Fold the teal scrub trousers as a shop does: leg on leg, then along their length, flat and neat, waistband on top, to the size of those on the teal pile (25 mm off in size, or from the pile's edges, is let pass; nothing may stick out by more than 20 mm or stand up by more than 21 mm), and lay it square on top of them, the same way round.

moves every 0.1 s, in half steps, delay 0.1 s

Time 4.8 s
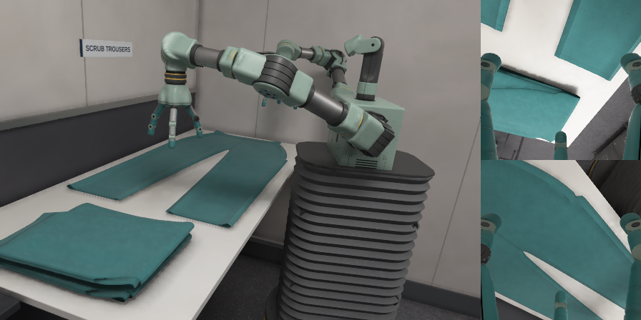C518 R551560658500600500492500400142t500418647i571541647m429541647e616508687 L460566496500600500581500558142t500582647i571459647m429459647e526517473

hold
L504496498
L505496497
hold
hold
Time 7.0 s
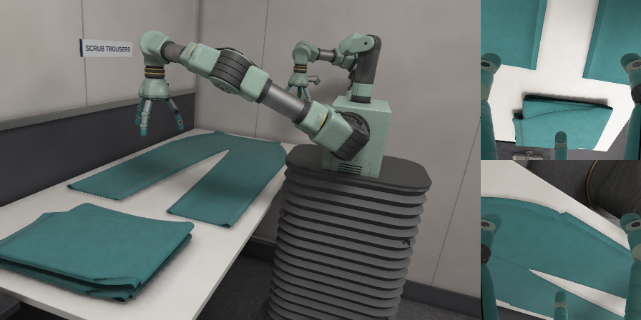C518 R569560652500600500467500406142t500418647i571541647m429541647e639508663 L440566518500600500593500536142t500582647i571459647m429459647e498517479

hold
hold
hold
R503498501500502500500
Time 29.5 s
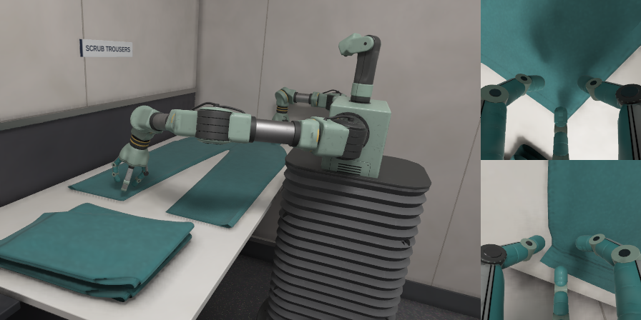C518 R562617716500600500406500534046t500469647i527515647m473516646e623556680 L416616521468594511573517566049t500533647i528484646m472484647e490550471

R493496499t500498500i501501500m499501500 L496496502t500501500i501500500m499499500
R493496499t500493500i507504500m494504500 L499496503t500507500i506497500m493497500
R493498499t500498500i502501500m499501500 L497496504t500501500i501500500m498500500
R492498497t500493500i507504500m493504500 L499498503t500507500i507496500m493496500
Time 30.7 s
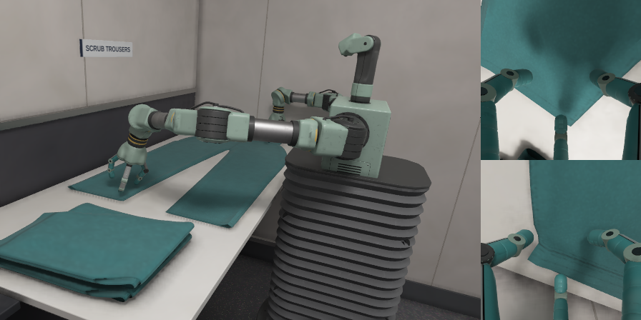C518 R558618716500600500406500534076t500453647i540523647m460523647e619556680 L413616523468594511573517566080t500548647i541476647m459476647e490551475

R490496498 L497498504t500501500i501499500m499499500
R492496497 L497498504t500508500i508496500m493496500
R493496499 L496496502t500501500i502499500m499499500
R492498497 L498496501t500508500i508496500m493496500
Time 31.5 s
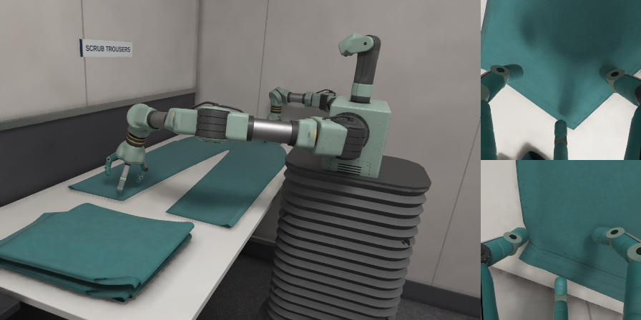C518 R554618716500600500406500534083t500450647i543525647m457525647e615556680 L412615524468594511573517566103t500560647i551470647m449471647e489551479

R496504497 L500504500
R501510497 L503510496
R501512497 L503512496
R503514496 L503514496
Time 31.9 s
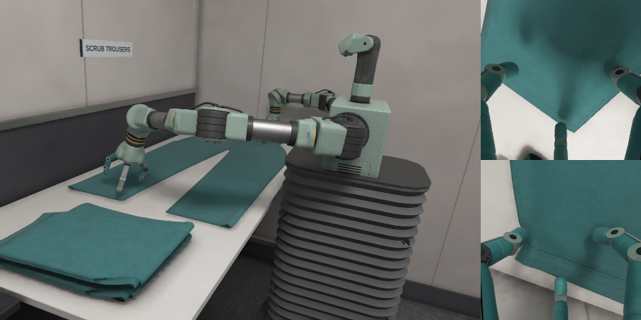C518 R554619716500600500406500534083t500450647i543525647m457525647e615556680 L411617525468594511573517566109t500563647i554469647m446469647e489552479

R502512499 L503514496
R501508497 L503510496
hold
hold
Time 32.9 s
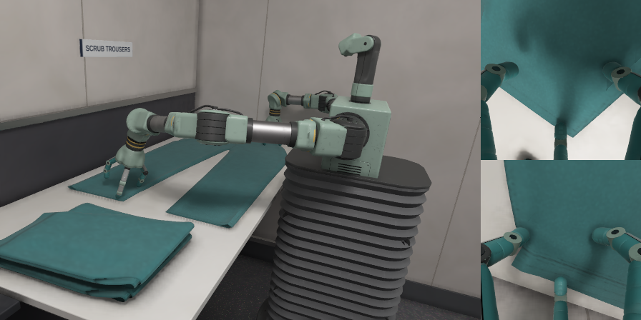C518 R554622717499600500406499534080t500452647i542524646m458524646e615557680 L411619525468594511573517566105t500560647i553470647m447469647e489553479

Rt500510499i487493498m513492498 Lt500490500i488507500m512507500
Rt500504499i495497499m506496499 L504498498t500494500
Rt500496500i505503501m496502501 Lt500496500
Rt500491501i511506502m490506502
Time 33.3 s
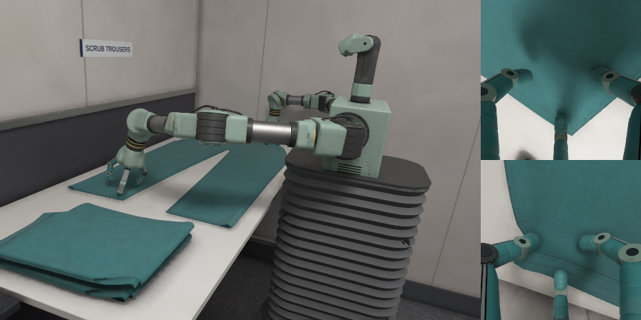C518 R554622717500600500406500534053t500463645i528516644m471517644e615557680 L412619525468594511573517566077t500549647i539477647m460477647e489553479

Rt500491502i511506502m489506502 L503498496t500495499i497502499m503502499
Rt500494501m490506501 Lt500496500
Rm492505501 Li498501500m502501500
Ri502501500m493504501 L504498498t500497500
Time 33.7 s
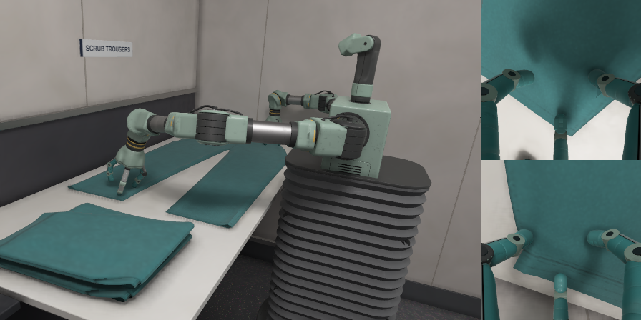C518 R554622716500600500406500534074t500454647i539522647m462522646e615557680 L412619525468594511573517566070t500544646i537479646m463479646e489554479

Rt500501500i499500500m496502501 Li499500500
Rt500503500i496498500m503498500 Lt500501500i501499500m499500500
Rt500507499i491495499m510495499 Lt500508500i506496500m494497500
Rt500511498i486492497m515491497 L504498498t500514500i512493500m488493500
Ri490494498m512493498 Lt500514500i512493500m488493500
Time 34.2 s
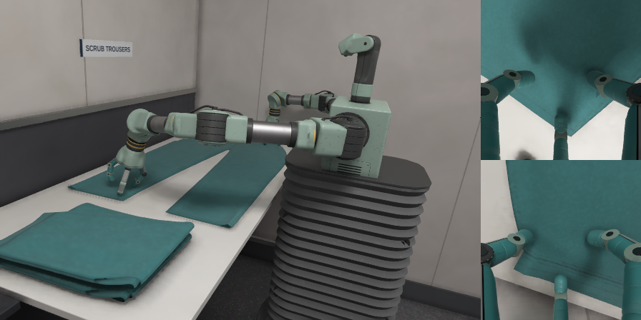C518 R554622717499600500406499534066t500458646i534520646m465521646e615557680 L412620525468594511573517566076t500546646i539477646m460477646e489554479

Rt500506500m506496499 Li509495500
Rt500503501i498499501m502499501 Lt500505500m495497500
Ri500500501m500500501 Lt500503500m496498500
Lt500501500i499501500m498499500
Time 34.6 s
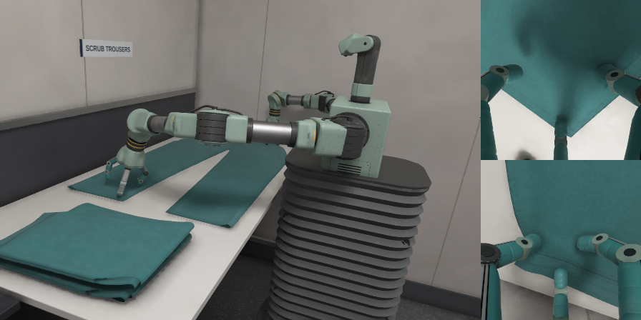C518 R554622716500600500406500534048t500466646i527516645m473516645e615557680 L412619525468594511573517566098t500558647i550471647m451472647e489553479

Rt500499501i502501501m499501501 Lm498499500
Rt500495500i505503501m495503501
Rt500492500i509505501m491505501 L504500496
Rt500492500i509505501m491505501
Rm491505501 Lt500499500
Ri505503500m492505500
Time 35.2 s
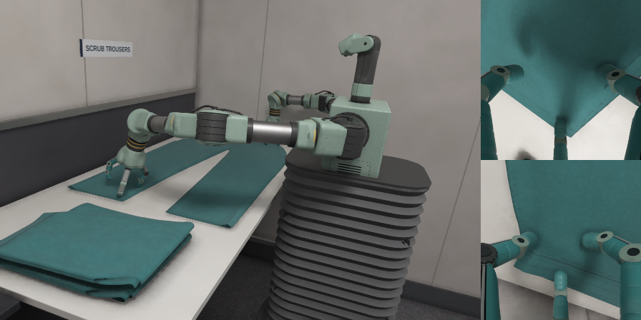C518 R554622716500600500406500534064t500458646i535520647m466519646e615557680 L412619525468594511573517566098t500557646i549472647m451471647e489553478

Ri504502500m493504500 Lm498500500
Rt500501500i502501500m496502501 Lm499500500
Rt500503500i495497499m504498500 Lt500496500i494503500m505504500
Rt500509499i488493498m513493499 Lt500488500i485509499m515509499
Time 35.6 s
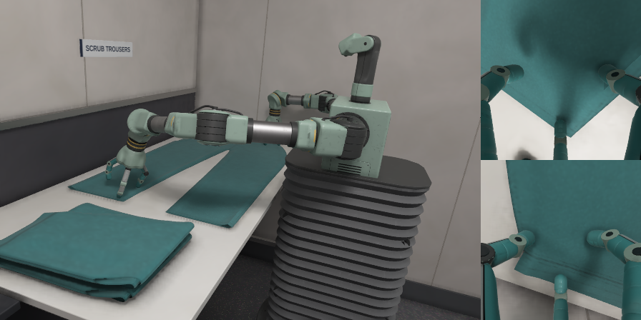C518 R554622716500600500406499534070t500458646i538522647m462522646e615557680 L412619525468594511573517566097t500557646i549472647m452471647e489553478

Rt500514497i481489495m519489495 Lt500481499i477514497m523514497
Ri485491496m516491496 Li482510497m518511497
Rt500505499i493496498m508495498 L504498498t500493499i492504499m508505499
Rt500496501i504503502m496502502 Lt500505500i506496501m494496501
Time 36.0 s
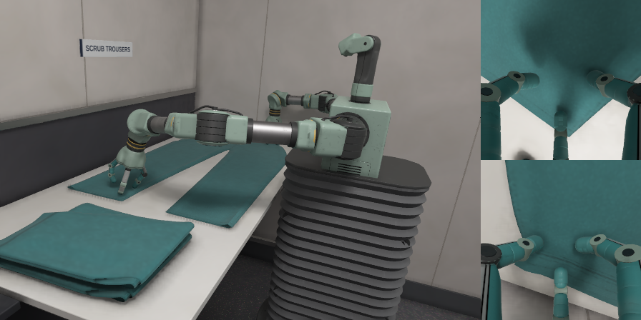C518 R554622717500600500406500534034t500471644i520512642m480512643e615557680 L412620524468594511573517566052t500539646i527484644m473484644e489554478

Rt500490503i513507504m488507504 Lt500512501i516491502m484491502
Rt500490503i514508504m487508504 Lt500513501i517490502m483490502
Rt500493501m489506502
R502498499m491505501 L504498498t500506500
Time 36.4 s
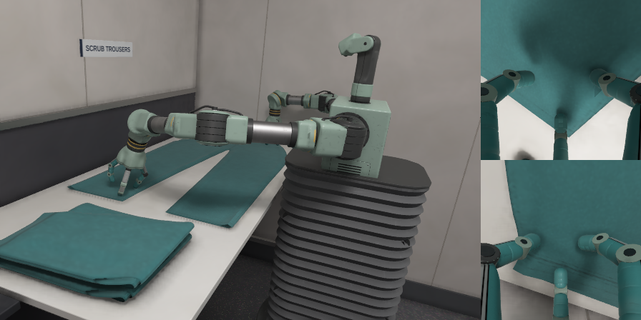C518 R554622716500600500406500534056t500462647i531518646m470517646e615557680 L412620524468594511573517566082t500550646i542475646m458476647e489553478

Rt500498500m492504501 Lt500504500m497498500
Rm494504501 Lt500503500m497499500
Rt500500501i499500500m496502501 Lt500501500i499501500m498500500
Rt500503500i496497499m503498500 Lt500499500m499500500
Rt500509498i489493497m511494498 Lt500497500i496503500m504503500
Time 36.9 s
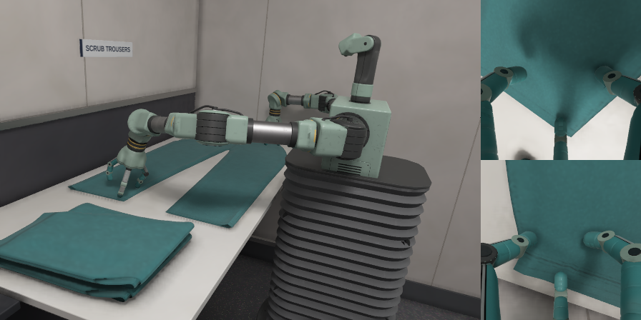C518 R554622716499600500406499534063t500460647i533519647m466520646e615557680 L413620524468594511573517566089t500553646i545474647m455474647e489553478

Rt500514496i483490494m518490495 L504500498t500493500i491505499m509505499
Rt500510498i488493497m513493497 Lt500490500i489506499m512507499
Ri495497500m506496499 Lt500487499i486508498m515509498
Rt500501501i500500502m500500501 L504498496i491505499m510506499
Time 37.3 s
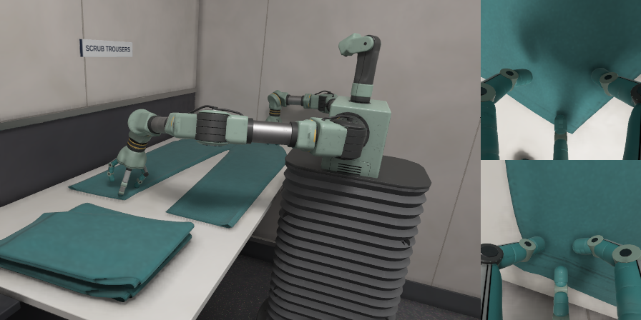C518 R554622717500600500406500534032t500473644i519511643m480512643e615557680 L413620525468594511573517566065t500543646i534480646m467481646e489553478

Rt500500501i501501502m499501502 L504498496m505503499
Rt500498502i504502502m497502502 Lt500501500i502499500m498499500
Rt500495501i508505502m493504502 Lt500507501i508495501m491495501
Rt500493501i510506502m491505502 L504498498t500510501i512493502m487493502
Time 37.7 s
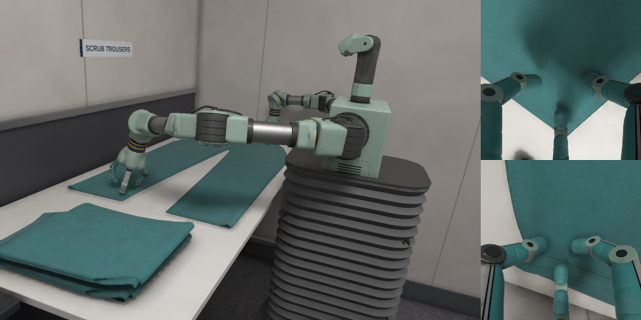C518 R554622717500600500406500534035t500472646i521512645m479512645e615557680 L413620524468594511573517566056t500539646i531482645m470483645e489553477

Rt500493501m491505502
Rt500495501m492505502 Lt500506501
Rt500496500i503502500m492504501 Lt500504500i502499500m496497500
Rt500498500i503502500m493504501 Lt500504500m496497500
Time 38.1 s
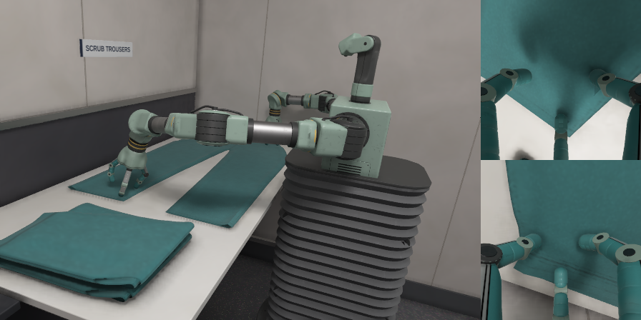C518 R554622717500600500406500534051t500465647i529517646m472516646e615557680 L413620524468594511573517566077t500547647i541476647m461478647e489553477

Rm493504501
Rt500501500 Lm497498500
Rt500503499i495497499m503498499
Rt500508498i488493497m511493497
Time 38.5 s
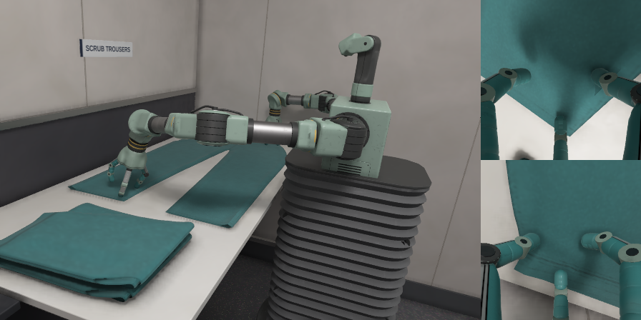C518 R554622717500600500406499534052t500465646i529517646m470517646e615557680 L413620524468594511573517566080t500548646i541476647m459476646e489553477

Rt500513496i483490494m517490494
Rt500511497i487492495m514492495
Rt500505500i495497499m506497499 Lt500502501
Rt500493504i511506505m490506505
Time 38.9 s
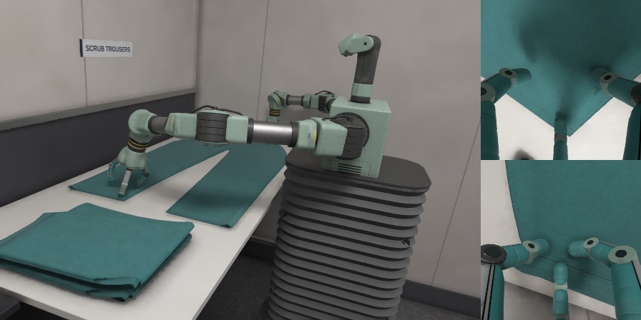C518 R554622717500600500406500534023t500477643i515509641m485509641e615557680 L413620524468594511573517566080t500548646i541476647m458475646e489553477

Rt500488503i515509505m485509505
Rt500490502
Rt500493501m491505502 Lm498500501
Rt500496501m493504502
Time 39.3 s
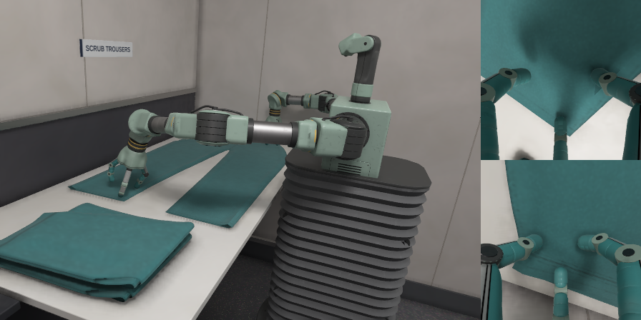C518 R554622716500600500406500534050t500466646i529517646m472516646e615557680 L413620524468594511573517566081t500548647i541476647m458475647e489553477

Ri502501501
R501500497m494503501
R501504497 L501504497t500502500
Lm499501500
R502504499i501500500m495503501
R502504499m494503502
hold
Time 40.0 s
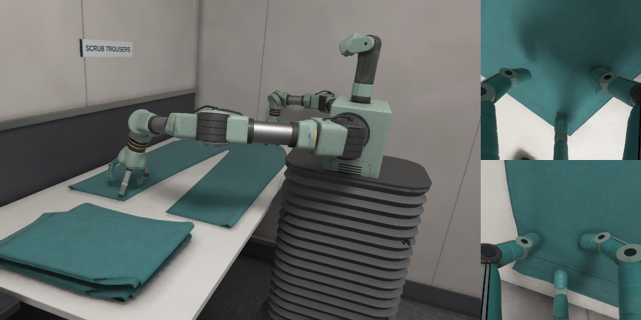C518 R554622716499600500406499534053t500464647i530517646m470517646e614557680 L413620524468594511573517566080t500549647i541476647m458476647e489553477

Rm494504502
hold
Rt500503499i497498499m502499500 L504504498m499500500
Rt500508498i491495498m508495498 L505504497t500501500
Rt500514496i483490494m516491494 Lt500501499
R503504496499500498500t500520493i476486489m524487489 L507504496
Rt500516495i481489492m519489492 L507504496
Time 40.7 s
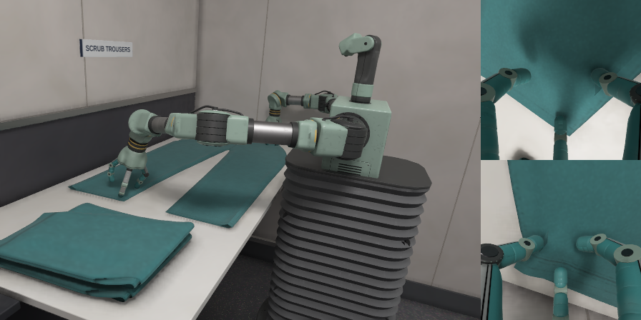C518 R554623717500600500406500534023t500477643i515509641m484509641e614557680 L413620524468594511573517566080t500548646i541476647m459475647e489553477

R501498497t500507499i493496499m507496499 L509502496m498501499
Rt500499502i502501503m498501503
Rt500492504i510506506m491505506 L508502494t500501501m497502500
Rt500488504i515509506m486508506
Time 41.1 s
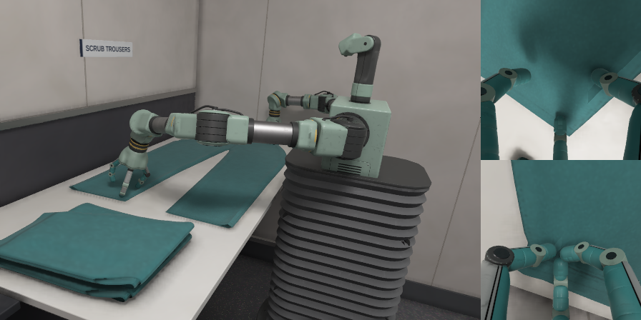C518 R554623717500600500406500534008t500484642i509505640m491505640e614557680 L414620524468594511573517566080t500548646i541476647m458476646e490553475

Rt500489504i515509506m485509506 L508502494
Rt500491503
Rt500493502i508505503m491506503 L506504495
Rm492504503 L506504495
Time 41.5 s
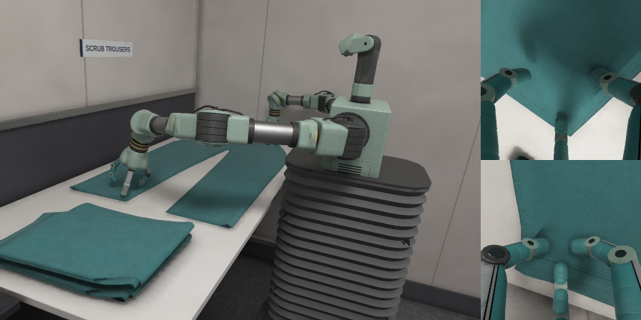C518 R554622716500600500406500534032t500475645i521512645m480512645e614557680 L415620524468594512573517566080t500548646i541476647m458476646e490553474

Rm493504503 L506504495
Rt500501500i499499500m500500501 L508504494m499500501
Rt500511497i487492495m511493496
Rt500521491i475485486m523486487 L508504494
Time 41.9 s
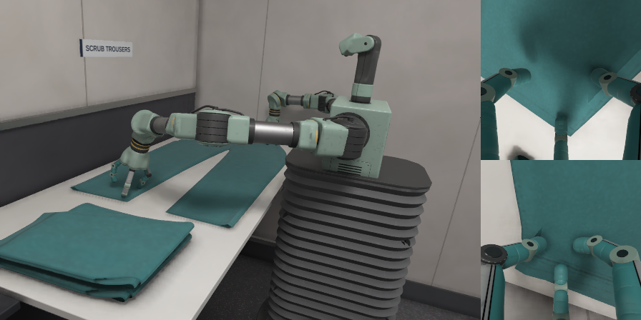C518 R554622717500600500406500534034t500473646i521512646m480512645e614557680 L416620523468594512573517566080t500548646i541476647m459476646e490553473

Rt500528485i467481476m532482477
Rt500520490i478487484m523487484 L508504494
Rt500486508i515510510m486510509 L508504494
Rt500487508i514510510m486510509 L508504494t500502501m497501501
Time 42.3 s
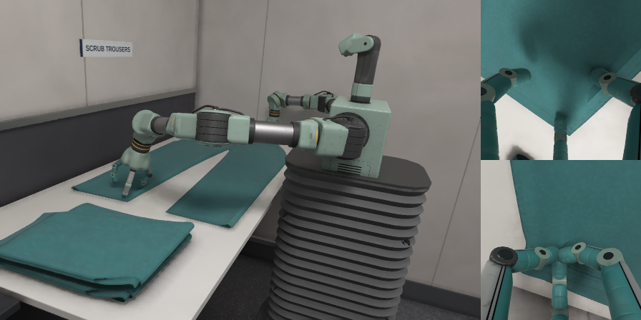C518 R554623717500600500406500534000t500491639i505501637m494501638e614558680 L416620523468594511573517566080t500548647i541476647m459476647e490552472

Rm487509508 L508504494
Rt500494503 L508504494
Rt500483504i499500500m500500501 Lm497501500
Rt500480502i474485489m525486490 L507504496t500501500
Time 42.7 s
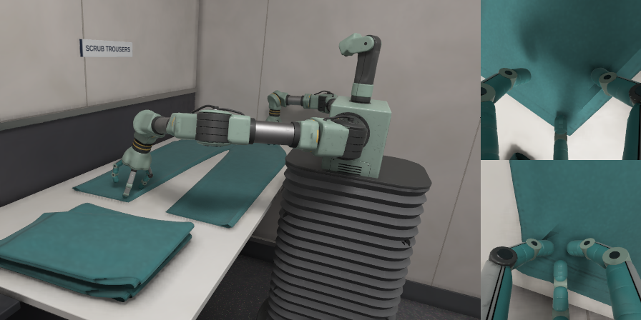C518 R554622716500600500406500534020t500482645i516509645m484508645e614557680 L417620523467594512573517566080t500548647i541476647m459476647e490552471

Rt500499495i459476478m541477479
Rt500499497i470483487m531483487
Rt500497502i504507504m497507504
Rt500505504i516519502m483517502 Lt500501500m498501500
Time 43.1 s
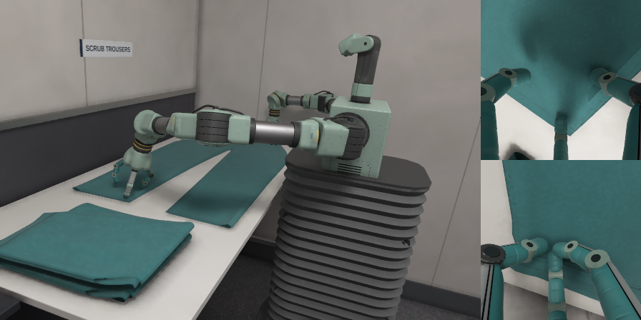C518 R553622717500600500406500534012t500475643i505493645m495493645e614557680 L418620523468594511573517566080t500548647i541476647m458476647e490552471

Rt500506503i518521501m480520501
Rt500507501i518518500m480519500
Ri513512500m486515500 L501504497t500501500
Rt500501501i508508500 Lt500501499m498500499
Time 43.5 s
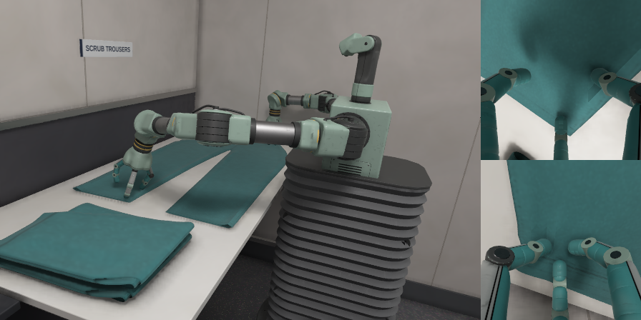C518 R554622716500600500406500534029t500480646i521513645m480512645e614557680 L418620523468594511573517566080t500548647i541476647m458476647e490552471

Ri504504501
R501498497i501501501m497502502 L502498499
Rt500498501i499498501m499500502 Lm499500500
Ri498496501m501498502
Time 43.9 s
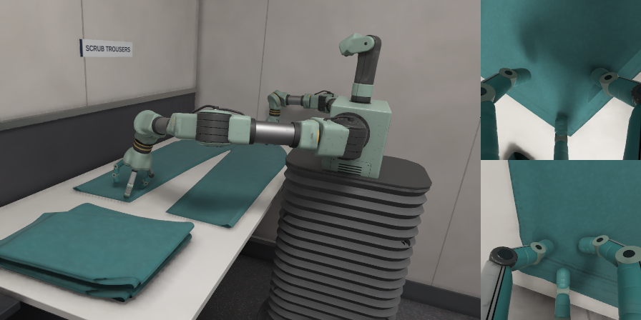C518 R554622716500600500406500534038t500481647i525518646m475518645e614557680 L418620523468594511573517566081t500548646i541476647m458476646e490552471

Ri497495501m503497502
Rt500498500i495495501m504496502 Lm500500501
Ri495496500m505495501 Lt500500501
Rt500498500i495496500m505495501
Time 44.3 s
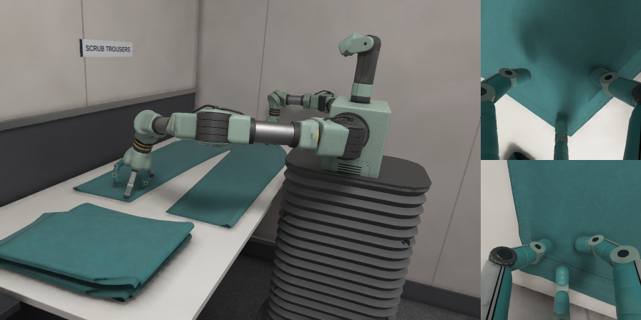C518 R554622716500600500406500534033t500479647i522513647m477515647e614557680 L418620523468594511573517566081t500549646i541476647m458476646e490552471

Ri495497499m504496500
Rt500500499i496497500m503497500
Rt500501500m502497500
R504498498t500497500i501501500m498500500 Lm501500500
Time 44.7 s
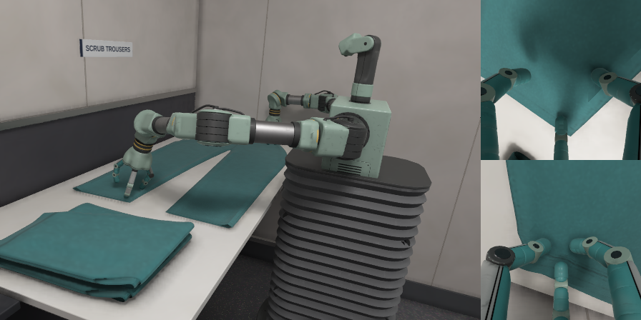C518 R554622717500600500406500534026t500478647i518510647m482511647e614557680 L418620523468594511573517566081t500548647i541476647m458476647e490552471

R504490498t500497500i503502499
R504484498t500497500i504503499m496501500
R501484497t500496500i505503500m494502500
R497488495i505503500m496503499
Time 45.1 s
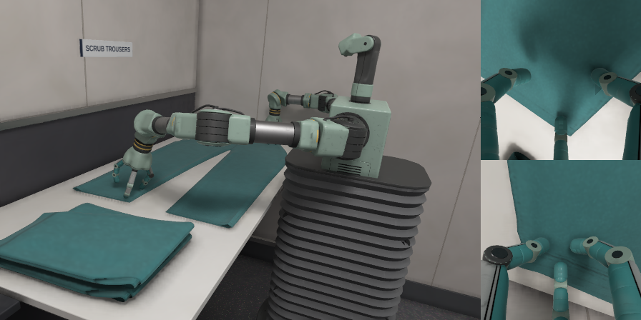C518 R554620717500600500406500534031t500475647i520512646m479511647e614557680 L418620523468594511573517566080t500548647i541476647m458476647e490552471

Rt500495500i505503501m495503500
R496494496i504502500m497503500
R497496495t500495500i505503500m496503500
R497496495m497502500
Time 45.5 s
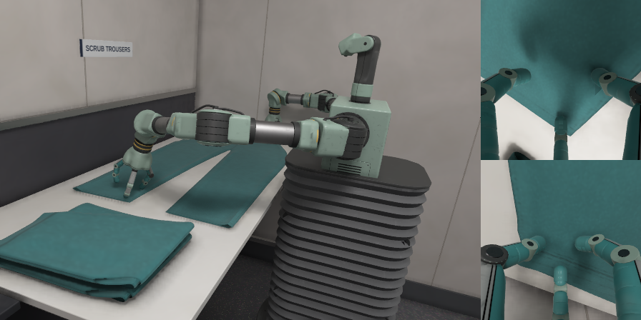C518 R553620716500600500406500534043t500470647i525515647m474515647e614556680 L418620523468594511573517566080t500548647i541476647m458476647e490552471

R497496495t500495500i505503500m495503500
R497496495t500496500
R497496495t500495500i504503500m495503500 Lt500500499
R497496495t500496500i503502500 Lm501500500
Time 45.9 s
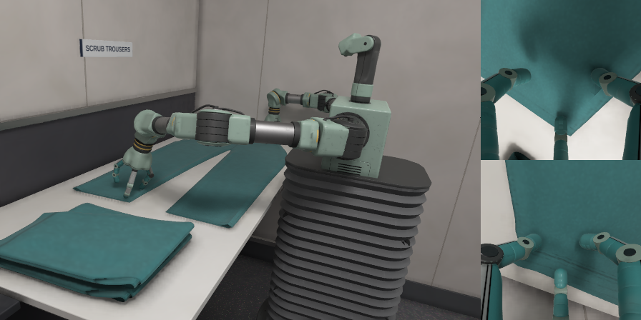C518 R553620716500600500406500534054t500465647i530518647m470517647e614556680 L418620523468594511573517566080t500548647i541476647m458476647e490552471

R496496496t500495500i505503500m495503500
hold
R498496496t500495500i505503500m495503500
R498496496 Lt500500501
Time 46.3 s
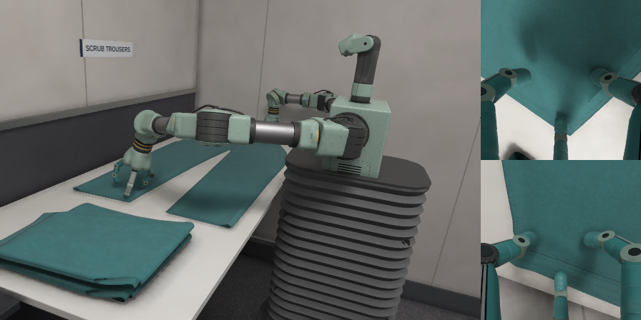C518 R552620716500600500406500534065t500460647i535520647m465520647e613556680 L418620523468594511573517566080t500548646i541476647m459476647e490552471

R497496495t500495500i505502500m495503500
R497496495t500496500i504502500
R497496495t500495500i505503500m495503500
R497498495t500496500
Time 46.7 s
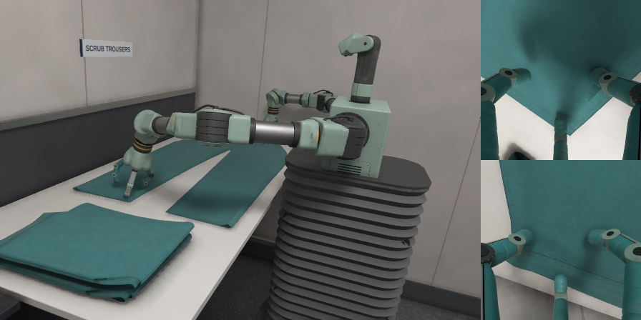C518 R551620715500600500406500534076t500454647i540523647m460523647e613556680 L418620523468594511573517566080t500548647i541476647m459476647e490552471

R497498495t500495500i505503500m496503500
R497498495t500496500m497502500
R497496495t500494500i505503500m495503500 Lm499500500
hold
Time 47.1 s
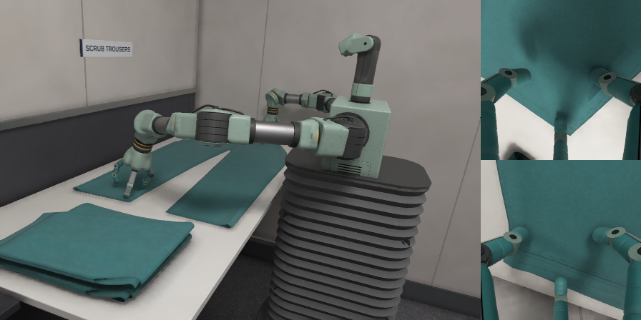C518 R550620715500600500406500534088t500448647i545526647m455526647e612557680 L418620523468594511573517566080t500548647i541476647m459476647e490552471

R498496496t500495500i505503500m495503500
R496496497t500496500i504502500m496502500
R496496496t500495500i505503500m495502500
Rt500496500m496502500
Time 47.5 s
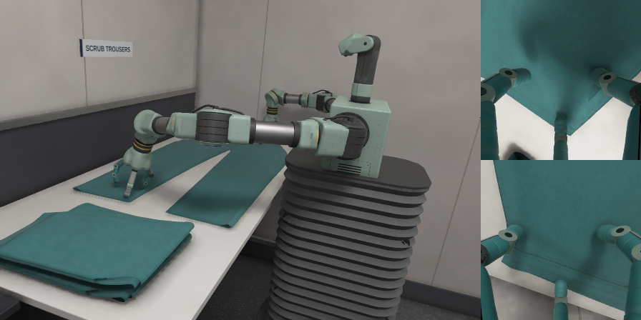C518 R550620715500600500406500534098t500443647i550529647m451529647e611557680 L418620523468594511573517566080t500548647i541476647m458476647e490552471

R497496495t500495500i504502500m495503500
hold
R497496495t500495500i504503500m496503500
R497496495i503502500
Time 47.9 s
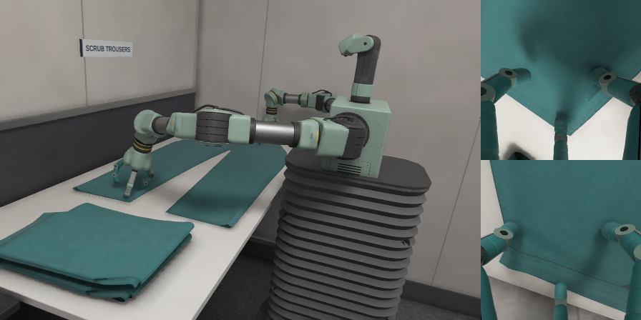C518 R549620714500600500406500534110t500437647i554531647m445532647e611557680 L418620523468594511573517566080t500548647i541476647m458476647e490552471

R497496495t500495500i505503500m496502500 Lm500501500
R497496495 Lt500500499
Rt500495500i505503500m495503500
R497496495m497502500
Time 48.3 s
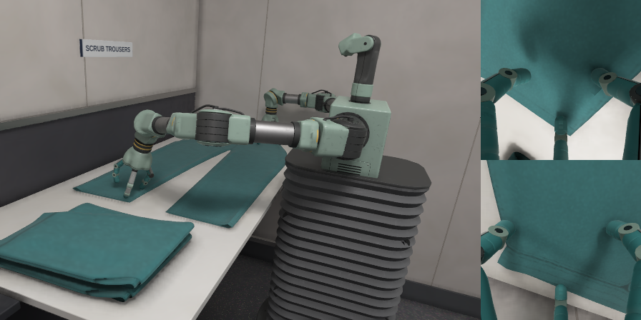C518 R548620714500600500406500534119t500432647i558534647m442534647e611557680 L418620523468594511573517566080t500548646i541476647m458476647e490552471

Rt500494500i505503500m495503500
R496496496t500496500
Rt500495500i505503500m495503500 Lt500499501
R496496496i503501500
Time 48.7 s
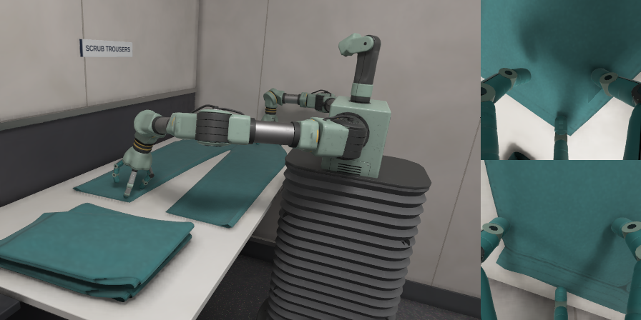C518 R548620713500600500406500534131t500426647i564537647m437537647e610557680 L418620523468594511573517566080t500548646i541476647m458476647e490552471

Rt500495500i504502500m495502500
R497496495
R497496495t500495500i504503500m496502500 Lm500500501
R497498495i503502500
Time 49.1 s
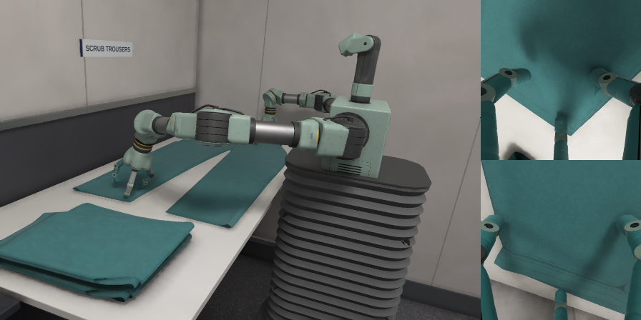C518 R547620713500600500406500534142t500421647i568539647m431539647e610557680 L418620523468594511573517566080t500548647i541476647m458476647e490552471

R498502496
R501506497
R501510497 Lt500501500m500500499
R501512497
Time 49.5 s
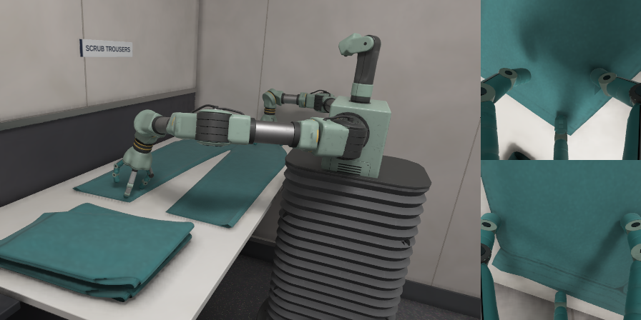C518 R547621713500600500406500534142t500418647i571541647m429541647e609557680 L418620523468594511573517566079t500548647i541476647m459476647e490552471

R501510497 Lm499499499
R501508497
hold
Rm500501500
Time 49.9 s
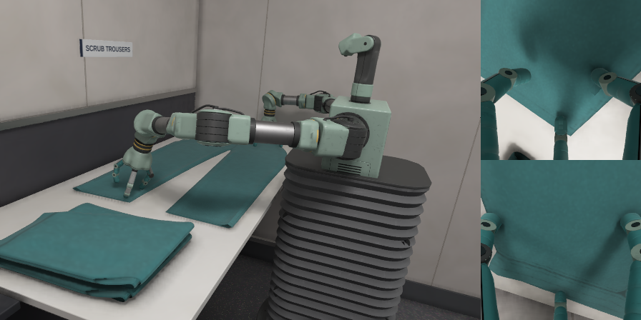C518 R547622713500600500406500534142t500418647i571541647m429541647e609558680 L418620523468594511573517566080t500548647i541476647m458476646e490552471

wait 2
Rt500501500m501500500
Rt500502500i498499500m503499500 Lm500500501
Rt500507502i491494503m510495503
Rt500513504i483490505m517490506
Rt500515504i480489506m520489506 Lm501500500
